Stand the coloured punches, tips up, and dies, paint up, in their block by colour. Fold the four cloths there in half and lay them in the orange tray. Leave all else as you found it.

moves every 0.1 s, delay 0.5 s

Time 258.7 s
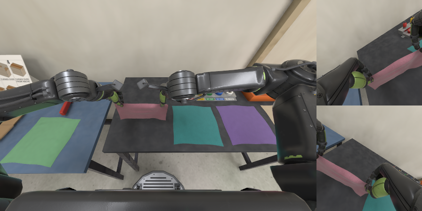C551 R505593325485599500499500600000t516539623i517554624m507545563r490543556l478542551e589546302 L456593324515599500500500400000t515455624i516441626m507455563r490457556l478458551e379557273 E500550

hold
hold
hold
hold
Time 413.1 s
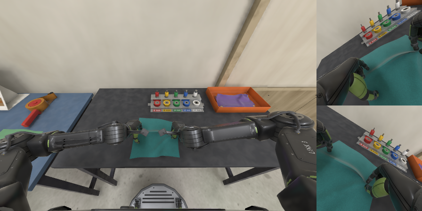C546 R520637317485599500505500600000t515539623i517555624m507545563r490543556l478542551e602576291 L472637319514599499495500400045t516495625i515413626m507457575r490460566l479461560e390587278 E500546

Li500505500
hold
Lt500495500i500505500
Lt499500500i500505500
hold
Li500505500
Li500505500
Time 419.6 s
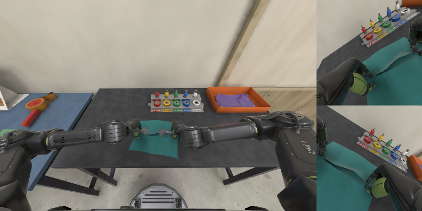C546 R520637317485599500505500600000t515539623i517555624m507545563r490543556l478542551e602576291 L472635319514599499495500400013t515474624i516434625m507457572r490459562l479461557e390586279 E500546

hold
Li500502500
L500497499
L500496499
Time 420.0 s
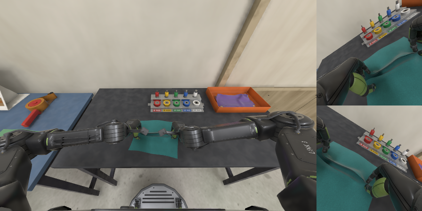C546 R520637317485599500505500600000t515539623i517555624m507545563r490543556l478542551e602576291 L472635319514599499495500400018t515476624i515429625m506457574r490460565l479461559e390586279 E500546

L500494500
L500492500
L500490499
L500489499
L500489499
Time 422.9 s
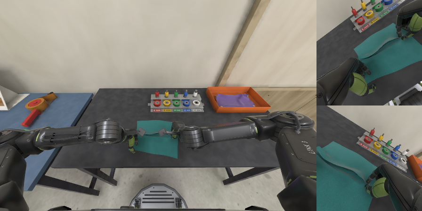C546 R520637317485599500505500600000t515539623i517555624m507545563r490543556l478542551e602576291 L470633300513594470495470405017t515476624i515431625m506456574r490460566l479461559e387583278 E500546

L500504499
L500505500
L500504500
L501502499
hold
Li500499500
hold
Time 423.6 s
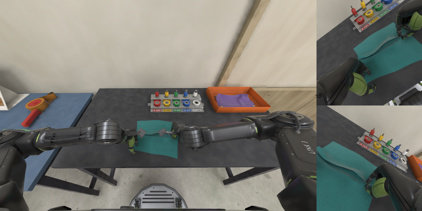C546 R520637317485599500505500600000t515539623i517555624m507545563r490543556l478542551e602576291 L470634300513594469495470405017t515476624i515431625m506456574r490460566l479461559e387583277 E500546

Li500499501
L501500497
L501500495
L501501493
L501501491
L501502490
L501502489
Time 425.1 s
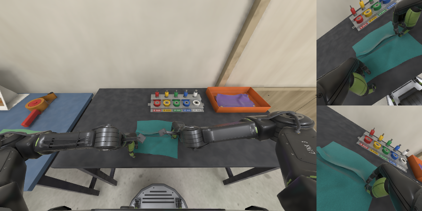C546 R520637317485599500505500600000t515539623i517555624m507545563r490543556l478542551e602576291 L470635295513595470495471405018t515476624i515430625m506456574r490460566l479461559e387585276 E500546

hold
L500493500
L500486502
L500481508502500500500i500499500
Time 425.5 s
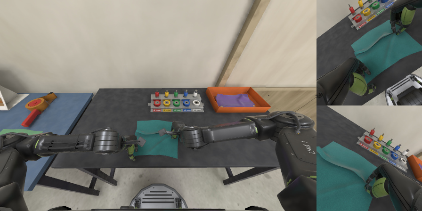C546 R520637317485599500505500600000t515539623i517555624m507545563r490543556l478542551e602576291 L471635292513594470495470405017t515476624i515432625m506456574r490460566l479461559e387585276 E500546

L500481513504500500500
L501486520507500500500
L502492527509500499500
L502496529510500499500e501496503
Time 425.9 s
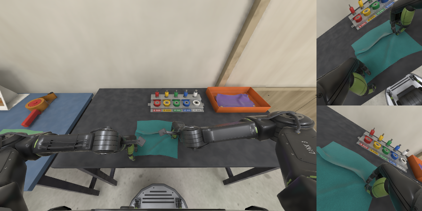C546 R520637317485599500505500600000t515539623i517555624m507545563r490543556l478542551e602576291 L471633293513594469495470405016t515476624i515433625m506456574r490460566l479461559e387584277 E500546

L501496529510500499500
L502496529510500499500
L502497530510499499500
L502499529510499499500
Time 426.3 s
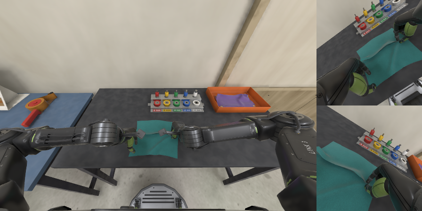C546 R520637317485599500505500600000t515539623i517555624m507545563r490543556l478542551e602576291 L471627304513597480495481402017t515476624i515432625m506456574r490460566l479461559e388582279 E500546

L502501529510500499500
L502501529509500500500
L502501529509500500500e504501504
L502501530509500499500e504500504
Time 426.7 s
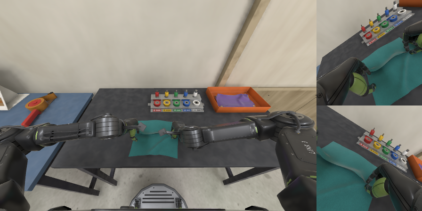C546 R520636317485599500505500600000t515539623i517555624m507545563r490543556l478542551e602576291 L471626315514599492495493400017t515476624i515432625m506456574r490460566l479461559e388581280 E500546

L502502529509500499500
L502508524507500499500
L501513518505499500500
L500515510503499500500
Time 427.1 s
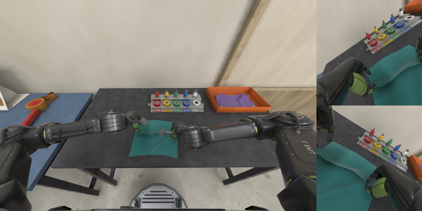C546 R520637317485599500505500600000t515539623i517555624m507545563r490543556l478542551e602576291 L472627329514599506494507400017t515476624i515432625m506456574r490460566l479461559e390582281 E500546

L500513504
L500507501
hold
L500499499
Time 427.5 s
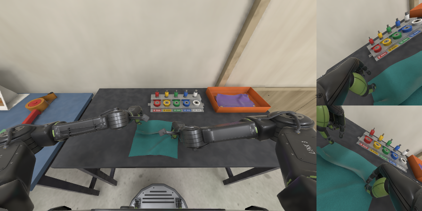C546 R520637317485599500505500600000t515539623i517555624m507545563r490543556l478542551e602576291 L473630340515598516495517402017t515476624i515432625m506456574r490460566l479461559e392585282 E500546

hold
hold
L500501499
L500503499
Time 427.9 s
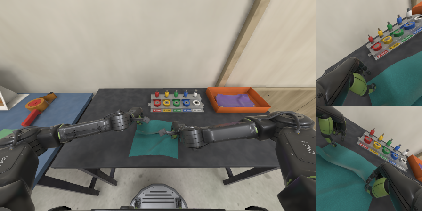C546 R520637317485599500505500600000t515539623i517555624m507545563r490543556l478542551e602576291 L473634342515597517495518402017t515476624i515432625m506456574r490460566l479461559e393587282 E500546

L500504500
L500504500
hold
L500501499
Lt500499500
hold
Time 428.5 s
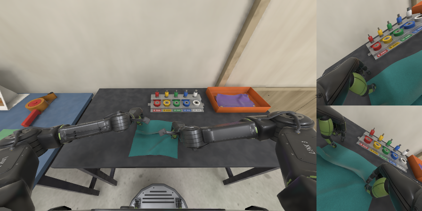C546 R520637317485599500505500600000t515539623i517555624m507545563r490543556l478542551e602576291 L473635342515597517495518402017t515476624i515432625m506456574r490460566l479461559e393588281 E500546

hold
L500501501
L501501503
L501501506
L501501508t500498500
L501502509t500496500
L501502509t500495499
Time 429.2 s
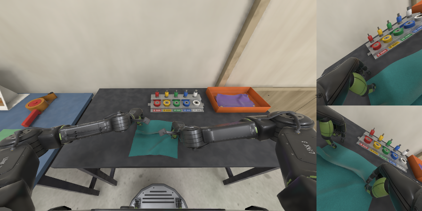C546 R520637317485599501505500600000t515539623i517555624m507545563r490543556l478542551e602576291 L473636342515597517495517402017t515476624i515432625m506456574r490460566l479461559e393588282 E500546

L500502509t501492499
L500502509t501490499
L501502507
L501502504t500493499
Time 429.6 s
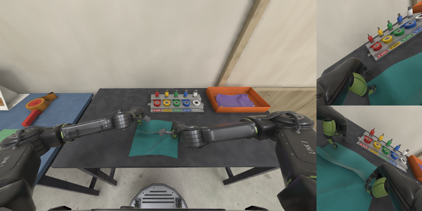C546 R520637317485599501505500600000t515539623i517555624m507545563r490543556l478542551e602576292 L473635345515597516495517402022t514481625i515432625m506456574r490460566l479461559e394588283 E500546

L500501502t500494499
hold
L500501500
hold
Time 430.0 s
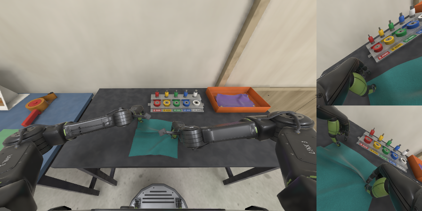C546 R520637317485599500505500600000t515539623i517555624m507545563r490543556l478542551e602576291 L473635348515597516495517402017t515476625i515432625m506456574r490460566l479461559e396588284 E500546

L500500499t500498499
L500496499t500499499
L499491498e498493502
L499487497t500503501
L500488496t500504501
hold
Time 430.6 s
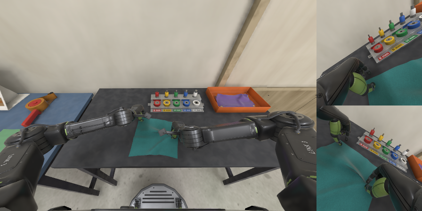C546 R520637317485599501505500600000t515539623i517555624m507545563r490543556l478542551e602576291 L473636348515597517495517402013t515472624i515432625m506456574r490460566l479461559e396588284 E500546

L500497499
hold
hold
L499499495499500500500t500512500i500488500
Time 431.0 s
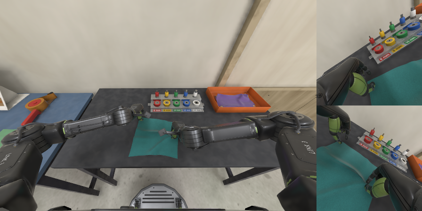C546 R520636317485599500505500600000t515539623i517555624m507545563r490543556l478542551e602576291 L473632348515597517495518402014t515473624i515432625m506456574r490460566l479461559e395585284 E500546

L499499489497500500500
L499499483496500500500
L499498479496501500500
L499498478496500500500
L498499478495500501500
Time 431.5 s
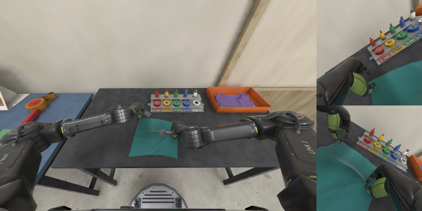C546 R520636317485599500505500600000t515539623i517555624m507545563r490543556l478542551e602576291 L473631347515597517495518402016t515475624i515431625m506456574r490460566l479461559e395585284 E500546

L498499478495500501500
L499499478495500500500
L499499478495500500500e496495498
L498499478495500501500
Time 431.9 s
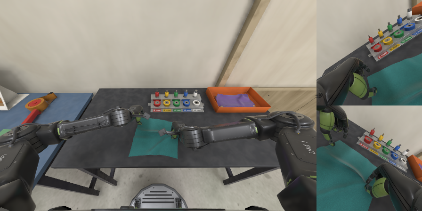C546 R520636317485599500505500600000t515539623i517555624m507545563r490543556l478542551e602576291 L473631340515598511495512401034t515486624i515420625m506456574r490460566l479461559e393585282 E500546

L499501480496500501500
L500505482497500500500
L500507486
L499507491
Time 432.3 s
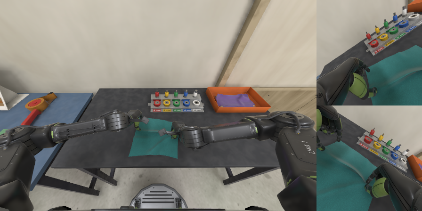C546 R520636317485599500505500600000t515539623i517555624m507545563r490543556l478542551e602576291 L472631330515599504495505400034t515487624i515420625m506456574r490460566l479461559e391584281 E500546

L500504496
hold
hold
hold
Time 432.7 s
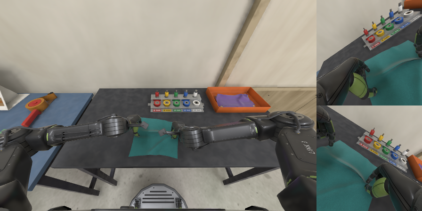C546 R520637317485599500505500600000t515539623i517555624m507545563r490543556l478542551e602576291 L472633322514599499495500400034t515487624i515420625m506456574r490460566l479461559e390585279 E500546

L500501499
L500503499
L500504499
L500504500
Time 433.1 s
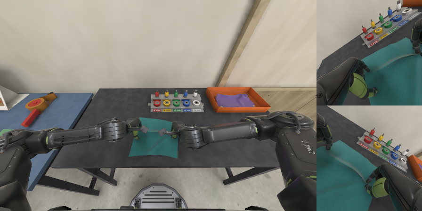C546 R520637317485599500505500600000t515539623i517555624m507545563r490543556l478542551e602576291 L472634320514599499495500400034t515487624i515420625m506456574r490460566l479461559e389585279 E500546

L500504500
L500503499
L500502499
hold
hold
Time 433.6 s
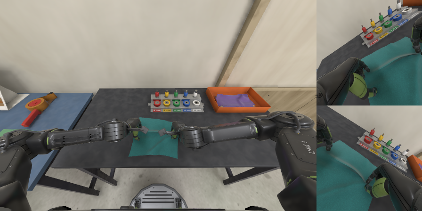C546 R520637317485599500505500600000t515539623i517555624m507545563r490543556l478542551e602576291 L472636320514599499495500400034t515487624i515420625m506456574r490460566l479461559e390586278 E500546

Lt500494500i500505500
hold
hold
Li500505500
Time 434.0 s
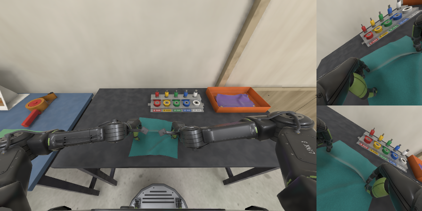C546 R520637317485599501505500600000t515539623i517555624m507545563r490543556l478542551e602576291 L472637321514599499495500400034t515487624i515420625m506456574r490460566l479461559e390587278 E500546

Li500505500
Lt500499500
L500501499i500505500
Li500505500
Li500506500
hold
Li500507500
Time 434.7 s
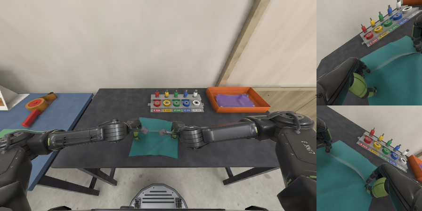C546 R520637317485599500505500600000t515539623i517555624m507545563r490543556l478542551e602576291 L472637321514599499495500400030t515485624i515424626m506456574r490460566l479461559e390587278 E500546

Li500507499
Lt500498500i500504499
Lt500493499i501509498m500500499r500500499l500500499
Lt501488499i502512498m500500497r500500497l501500497
hold
Lt501489499i501507499m500500497r500500497
Lt500490499i500505499m500500497r500500497l501500498
Li500504499m500500497l500500498
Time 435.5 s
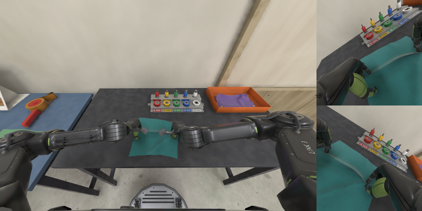C546 R520637317485599500505500600000t515539623i517555624m507545563r490543556l478542551e602576291 L472637321514599499495500400027t515484624i515429625m506456574r490460565l479461559e390587278 E500546

Lt500492498i500504499m500500497r500500497l500500498
Lt500491498i500504499m500500497r500500497l500500498
Lm500500497l500499498
Li500503500m500500497r499499498l500499498
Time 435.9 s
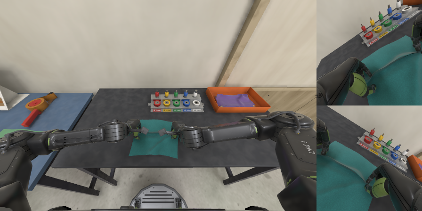C546 R520637317485599501505500600000t515539623i517555624m507545563r490543556l478542551e602576291 L472637321514599499495499400013t516476624i517440624m506456570r490460562l479461556e390587278 E500546

Lt500496500
Li500502500m500499498r500499499l500499499
Lt500495500i500503500r500499499l500499499
Lt500494499i500504499m500499499
